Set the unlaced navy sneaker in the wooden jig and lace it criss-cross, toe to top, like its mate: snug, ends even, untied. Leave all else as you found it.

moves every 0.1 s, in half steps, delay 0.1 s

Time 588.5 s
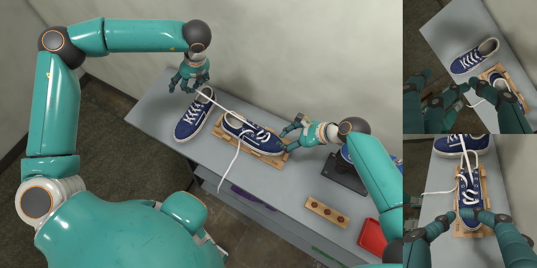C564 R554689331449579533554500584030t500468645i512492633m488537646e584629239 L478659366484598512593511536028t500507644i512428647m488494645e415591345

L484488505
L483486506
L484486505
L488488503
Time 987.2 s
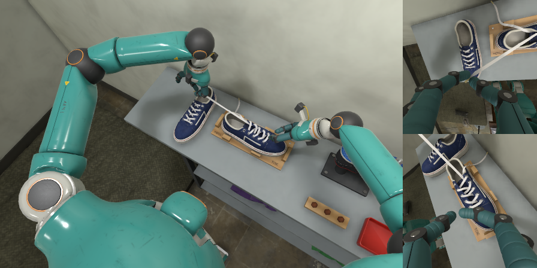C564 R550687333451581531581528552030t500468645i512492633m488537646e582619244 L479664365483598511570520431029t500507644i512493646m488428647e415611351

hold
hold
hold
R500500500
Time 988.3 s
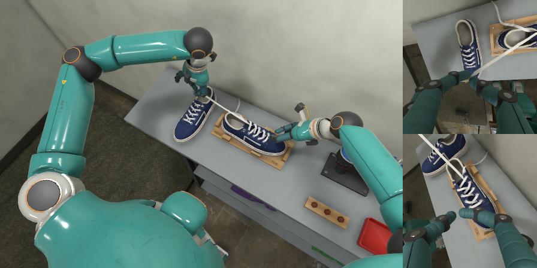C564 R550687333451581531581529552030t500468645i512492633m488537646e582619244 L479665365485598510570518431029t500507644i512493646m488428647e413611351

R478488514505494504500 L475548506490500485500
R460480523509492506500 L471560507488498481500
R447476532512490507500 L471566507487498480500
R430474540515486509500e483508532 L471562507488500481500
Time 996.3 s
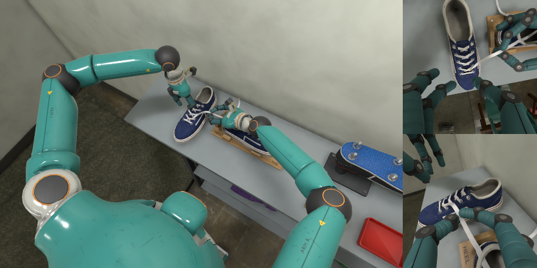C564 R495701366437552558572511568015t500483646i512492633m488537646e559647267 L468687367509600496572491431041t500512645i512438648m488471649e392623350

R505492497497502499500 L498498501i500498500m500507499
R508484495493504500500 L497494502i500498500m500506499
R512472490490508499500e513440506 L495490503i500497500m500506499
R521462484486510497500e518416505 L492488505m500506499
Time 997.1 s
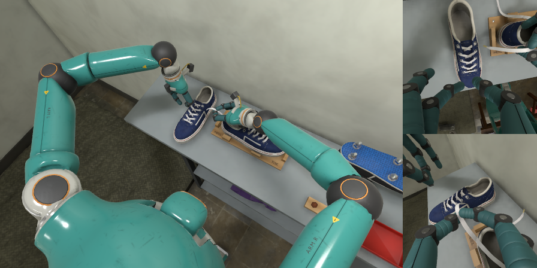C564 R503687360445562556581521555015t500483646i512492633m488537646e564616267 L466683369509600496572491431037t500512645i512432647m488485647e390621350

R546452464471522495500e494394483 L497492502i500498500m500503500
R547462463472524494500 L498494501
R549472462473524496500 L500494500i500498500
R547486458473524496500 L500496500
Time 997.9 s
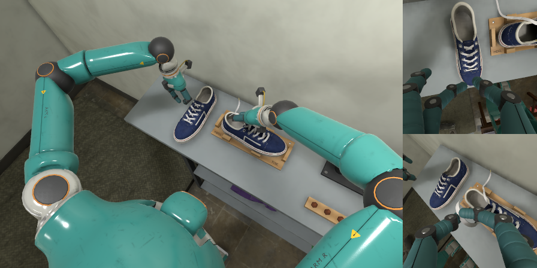C564 R522677342469585543595529512015t500483646i512492633m488537646e561585259 L466681369509599495572490432037t500512645i512427647m488488647e389620350

R523502462479526492500e476462496 L516500499499484498500
R518508465481526493500e478472500 L522502498499480498500
R515508471484524494500e483480499 L529500498498474497500
R511510476487520494500e488490503 L535502499498468497500
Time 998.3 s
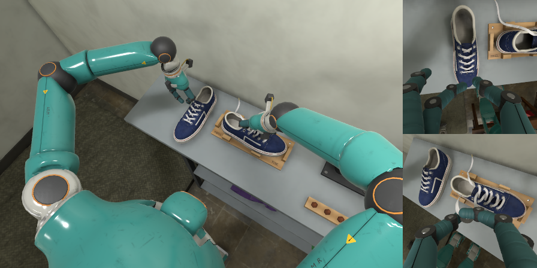C564 R527677334481592535596524490015t500483646i512492633m488537646e556578258 L470681369511599496580488442037t500512645i512427647m488488647e392621350

R509516480490514495500e488494508 L538506500498466497500
R506516487492510495500e487494509 L539504499497464495500
R503512493 L539502499497464495500
R501512497499502498500 L539502499497464495500
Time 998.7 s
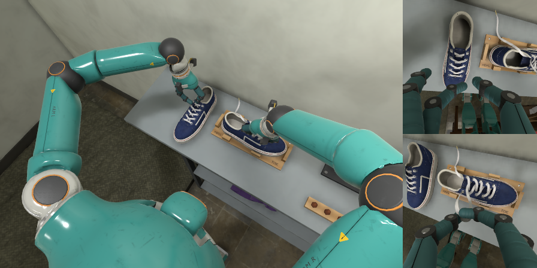C564 R529681331487594530596520478015t500483646i512492633m488537646e554578259 L478681369515599497592484465037t500512645i512427647m488489647e398622351

R499510498 L539506499497464495500
R500504500 L539504499496464493500
R500502500 L539504499494464494500
L539502499494464494500
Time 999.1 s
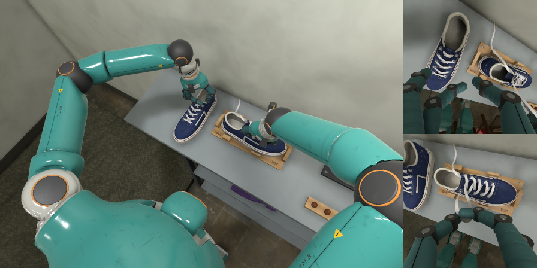C564 R529682330488594530596520478015t500483646i512492633m488537646e554578260 L487682368520598498598480491037t500512645i512427647m488489647e403624352

L539504499494464494500
L539504499494464494500
L539504499494464494500
L539504499494464494500
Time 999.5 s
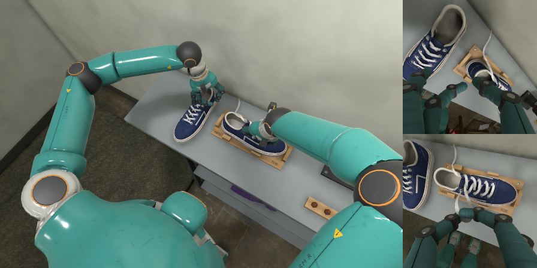C564 R529682330488594530596520478015t500483646i512492633m488537646e554578260 L495683368524597500595476519037t500512645i512427647m488489647e409626352

L539504499493464493500
L539504499493464493500
L539504499493464493500
L539504499493466493500e527500497
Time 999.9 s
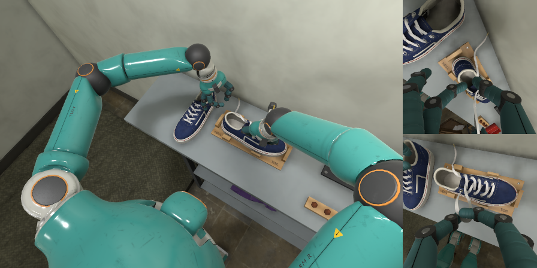C564 R529682330488594530596520478015t500483646i512492633m488537646e554578260 L504684368529596502585473545037t500512645i512427647m488489647e415627352

L539504499491466494500
L538504500491466494500
L537508498490466492500
L537510498490468492500
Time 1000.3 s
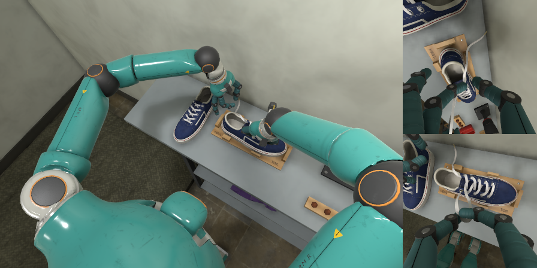C564 R529682330488594530596520478015t500483646i512492633m488537646e554578260 L513685368533594503569473567037t500512645i512427647m488489647e421628351

L532516498491472494500
L526522500494476494500
L519524500495482496500
L513522499496488498500
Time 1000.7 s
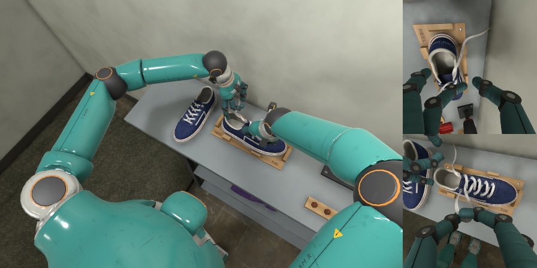C564 R529682330488594530596520478015t500483646i512492633m488537646e554578260 L519689368537593505553475581037t500512645i512427647m488489647e425631350

L507520500499492498500
L504518500
L502512499
hold
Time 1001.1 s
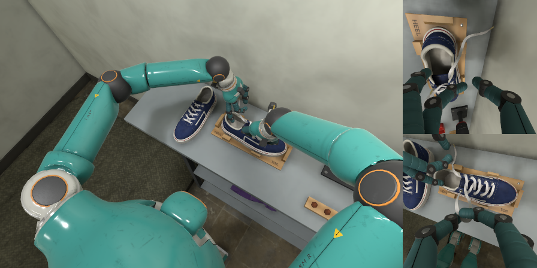C564 R529682330488594530596520478015t500483646i512492633m488537646e554578260 L521693368537593506549475584037t500512645i512427647m488489647e426633350

hold
hold
hold
hold
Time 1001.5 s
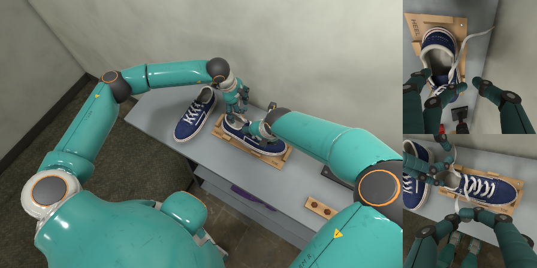C564 R529682330488594530596520478015t500483646i512492633m488537646e554578260 L521693368537593506549475583037t500512645i512427647m488489647e426633350

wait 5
R498500501
R497500502
R497500502
R497500502
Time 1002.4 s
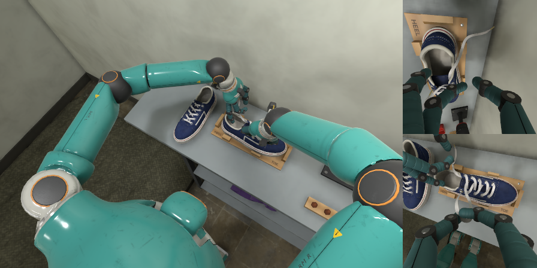C564 R528682331488594530596520478015t500483646i512492633m488537646e553578260 L521693368537593506549475583037t500512645i512427647m488489647e426633350

R497500502
R497502502
hold
R498500501
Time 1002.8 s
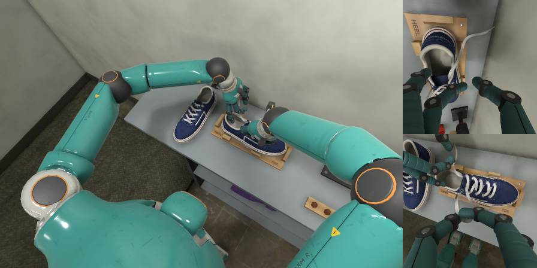C564 R528683331488594530596520478015t500483646i512492633m488537646e553578261 L521693368537593506549475583037t500512645i512427647m488489647e426633350

R498500501
hold
hold
hold
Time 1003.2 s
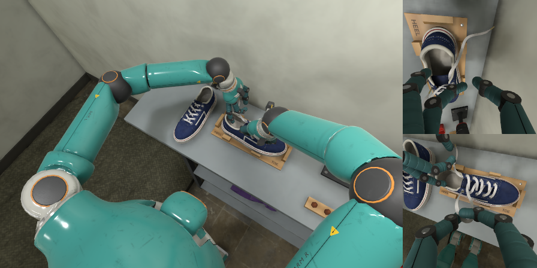C564 R528683331488594530596520478015t500483646i512492633m488537646e553578261 L521693368537593506549475583037t500512645i512427647m488489647e426633350

hold
hold
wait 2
R498502501
hold
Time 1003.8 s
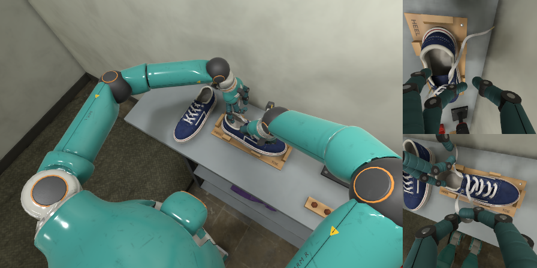C564 R528683331488594530596520478015t500483646i512492633m488537646e553578261 L521693368537593506549475583037t500512645i512427647m488489647e426633350

hold
R500502500
hold
R500504500
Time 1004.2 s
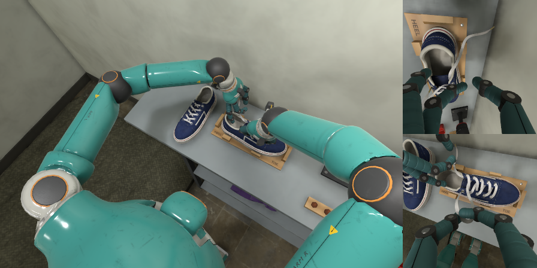C564 R527683331488594530596520478015t500483646i512492633m488537646e553578261 L521693368537593506549475583037t500512645i512427647m488489647e426633350

hold
R500504500
R500506500
R501506502
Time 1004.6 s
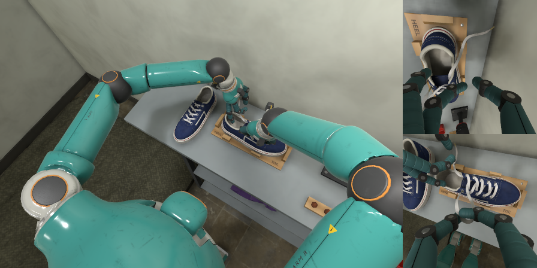C564 R527684331488594530596520478015t500483646i512492633m488537646e552579262 L521693368537593506549475583037t500512645i512427647m488489647e426633350

R501506502
hold
R500502500
hold
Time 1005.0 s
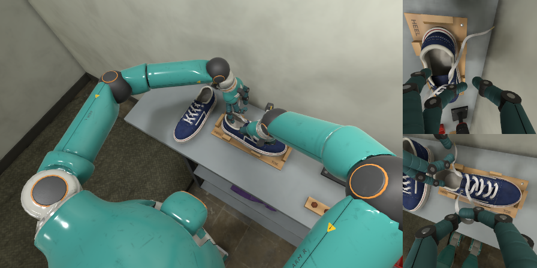C564 R527685332488594530596520478015t500483646i512492633m488537646e552579262 L521693368537593506549475583037t500512645i512427647m488489647e426633350

hold
R501504502
R501506502
R501510502 L499500498502506503500
R503512501497498499500 L501498497505516504500
R504510500492492495500 L501496494507526507500
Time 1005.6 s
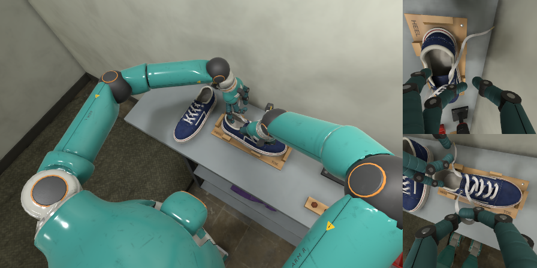C564 R528686332488595530596519478015t500483646i512492633m488537646e553581263 L521693367536593506552475581037t500512645i512427647m488489647e427633350

R506506501487484491500 L498494494508532509500
R508504502485478488500 L497492492509534511500
R509508499483476487500 L499494491509534511500
R508512495489480490500 L502494492511534510500
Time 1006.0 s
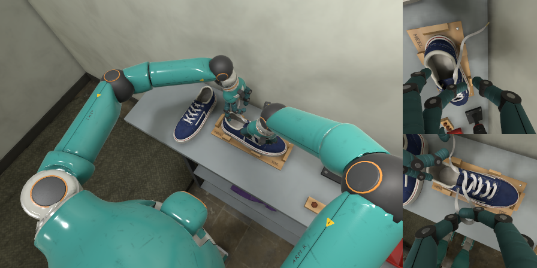C564 R529688332491598520599511489015t500483646i512492633m488537646e553586266 L520692366531595503571475565037t500512645i512427647m488489647e430631349

R505518490496486493500 L500496493508536509500
R503522486502490496500 L499498491508536509500
R502526485506492501500 L499502491506536510500
R502526485508494502500 L499504491506536510500
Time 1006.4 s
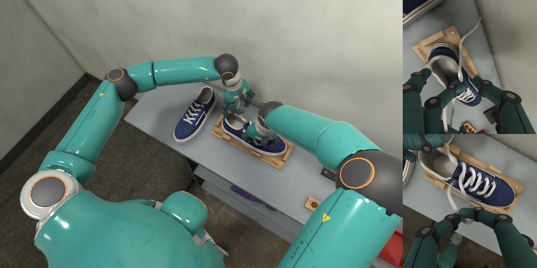C564 R530692329494598517600507499015t500483646i512492633m488537646e554587266 L520691364525597502588476542037t500512645i512427647m488489647e433629348

R502526485508496502500 L500502493506536510500
R500526486507496503500e514510496 L498502494506536510500
R500528488506498506500e522520493 L499502491505536508500
R498528497505502511500 L499504491504536510500
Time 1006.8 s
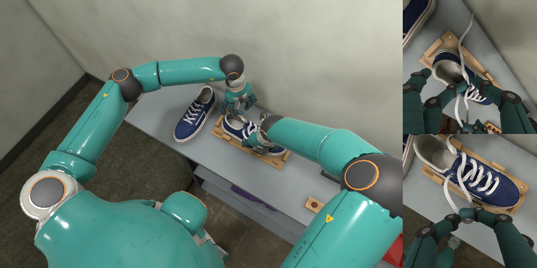C564 R531697327491597521600508502015t500483646i512492633m488537646e556588265 L520692363519598501596482519037t500512645i512427647m488489647e436629347

R495522508502504515500 L500500493503536508500
R490526511500508519500 L499504491503536508500
R491526513501508521500 L500502493503536508500
R493520512501508516500 L500500493504536510500
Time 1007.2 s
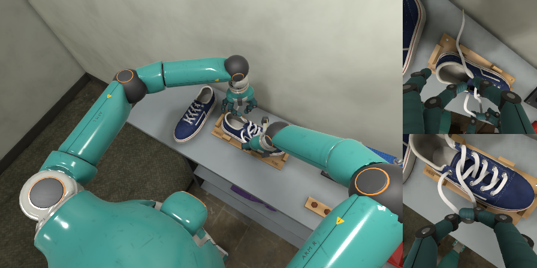C564 R529704328480595524598520499015t500483646i512492633m488537646e563599264 L520692361512599499599488488037t500512645i512427647m488489647e441628346

R495514508500506512500 L499502491501536509500
R496506505502502506500 L497502492501536509500
L497504492501536509500
R500500500 L499504491500536507500
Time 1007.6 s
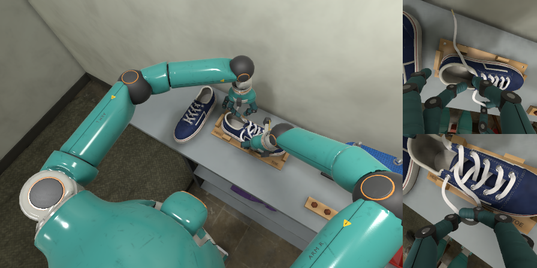C564 R528706329474593525596527496015t500483646i512492633m488537646e565603263 L519693359504600498592495462037t500512645i512427647m488489647e445628344

L500502493498536508500
L500502493498536508500
L500502493498536508500
L500504493497534507500
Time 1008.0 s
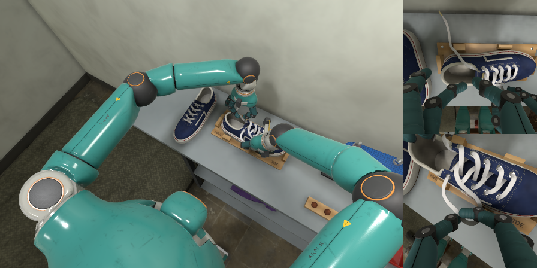C564 R528706329474593525596527496015t500483646i512492633m488537646e565603263 L519693357498600497579500439037t500512645i512427647m488489647e448628342

L500508493499530506500
L500510496500520504500
L501512497499510503500
L499508498
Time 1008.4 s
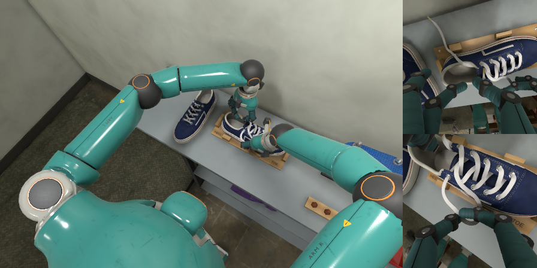C564 R528706329474593525596527496015t500483646i512492633m488537646e565603263 L519695356493600497566502425037t500512645i512427647m488489647e451628341

hold
hold
hold
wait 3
R501500497499504498500
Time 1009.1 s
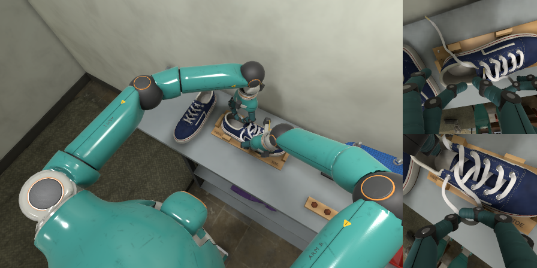C564 R528706329474593525596527496015t500483646i512492633m488537646e565603263 L519696356493600497565502424037t500512645i512427647m488489647e451629340

R503500493498508497500
R504500491496510493500
R504500488494514490500
R506498487495516489500
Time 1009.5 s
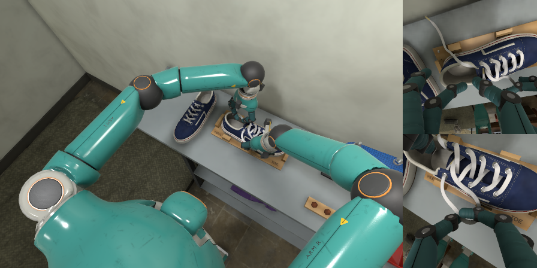C564 R529706328479595524597524490015t500483646i512492633m488537646e561598265 L519696356493600497566502424037t500512645i512427647m488489647e451629340

R506498487496516490500
R505498490496512490500e478478510
R503498493496510493500e487488506
R502500496
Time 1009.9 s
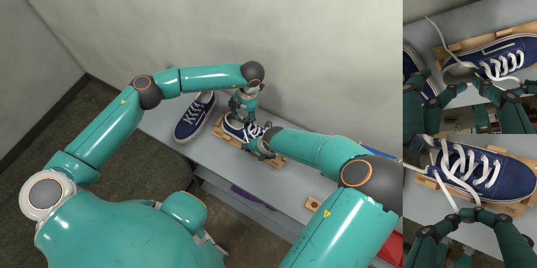C564 R530706325488597523596517479015t500483646i512492633m488537646e556593268 L519696356493600497566502424037t500512645i512427647m488489647e451629341

R502500499
hold
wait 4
R498500501
R498500504
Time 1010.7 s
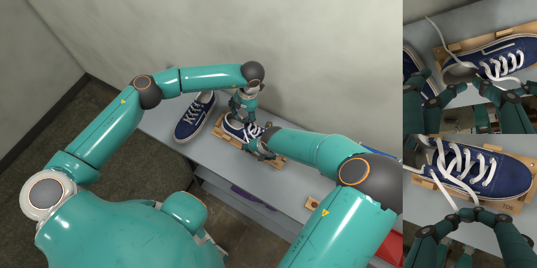C564 R530706325489597523596516477015t500483646i512492633m488537646e556593268 L519696356493600497566502425037t500512645i512427647m488489647e451629341

R497498507500502500500
R496498509
R496498512501502502500
R498500511501504502500
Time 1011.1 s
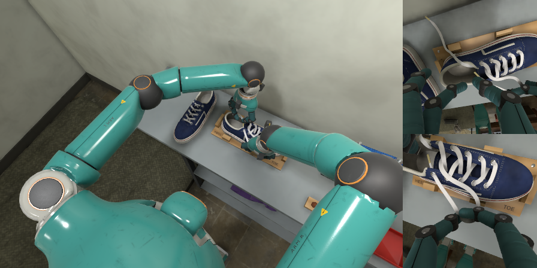C564 R530705326489597523596516476015t500483646i512492633m488537646e555593268 L519696356493600497566502424037t500512645i512427647m488489647e451629341

R499500510
R496498509500502500500
R495498508498502501500
R499498506
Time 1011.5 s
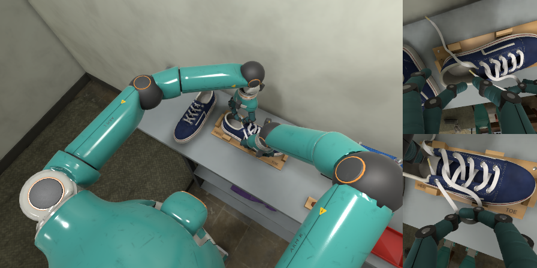C564 R529705329489597523595517474015t500483646i512492633m488537646e555594269 L519696356493600497566502424037t500512645i512427647m488489647e451629341

hold
R501500502
hold
hold
hold
